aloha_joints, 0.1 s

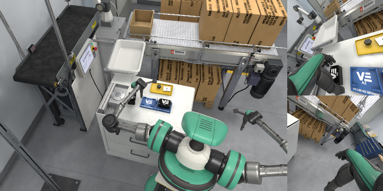R joints -8 123 32 131 88 -59 64, 453 -205 200, 0 0 -100, 100 0 0, 96, tips 15 -12 123, 21 106 124, 4 106 125, -13 107 122, -28 104 102. L joints 127 108 -107 118 58 -83 56, 398 539 120, -3 -3 -100, -68 -73 4, 82, tips 15 2 124, 21 -95 125, 4 -96 125, -13 -96 122, -28 -96 106. Torso joints 221. Base. Camera -559 -17 1433, 56 30 -77, 49 -87 1
[2.217, 1.888, -1.873, 2.055, 1.011, -1.454, 0.984, 0.86, 0.015, 0.002, 0.124, 0.021, -0.095, 0.125, 0.004, -0.096, 0.125, -0.013, -0.096, 0.122, -0.028, -0.096, 0.106, -0.139, 2.139, 0.565, 2.283, 1.536, -1.023, 1.123, 1.00, 0.015, -0.012, 0.123, 0.021, 0.106, 0.124, 0.004, 0.106, 0.125, -0.013, 0.107, 0.122, -0.028, 0.104, 0.102, 0.221, 0.000, 0.000, 0.000]

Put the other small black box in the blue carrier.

[2.183, 1.821, -1.871, 2.021, 0.938, -1.585, 1.266, 0.86, 0.015, 0.002, 0.124, 0.021, -0.095, 0.125, 0.004, -0.096, 0.125, -0.013, -0.096, 0.122, -0.028, -0.096, 0.106, -0.141, 2.140, 0.564, 2.282, 1.535, -1.021, 1.123, 1.00, 0.015, -0.012, 0.123, 0.021, 0.106, 0.124, 0.004, 0.106, 0.125, -0.013, 0.107, 0.122, -0.028, 0.104, 0.102, 0.221, 0.000, 0.000, 0.000]
